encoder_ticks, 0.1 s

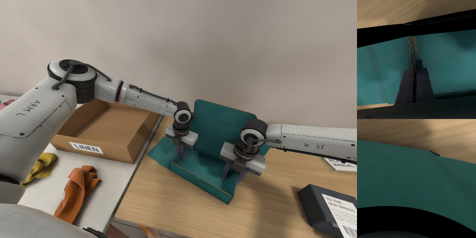R joints 99 22 -115 96 -83 68 -98, 447 -83 20, -1 -1 -100, -18 -98 1, 36. L joints 102 27 -122 93 101 -63 50, 479 143 15, 0 0 -100, -19 -98 0, 3. Torso joints 309. Base. Camera 149 31 511, 74 28 -61, 36 -93 0
3171,2295,741,3142,1099,2826,932,36,3214,2358,658,3111,3192,1327,2612,3,309,0,0,2048

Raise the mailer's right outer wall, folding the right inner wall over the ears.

3166,2304,739,3144,1094,2818,927,18,3202,2357,652,3104,3187,1337,2609,0,308,0,0,2048
